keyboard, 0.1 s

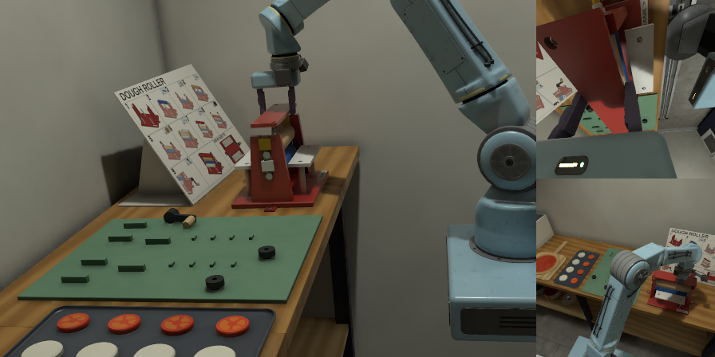R 19 286 1485, 0 100 -1, 98 0 -21, 55. Base. Camera 469, -3 29 96, 99 11 0

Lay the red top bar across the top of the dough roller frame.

> f2 x9
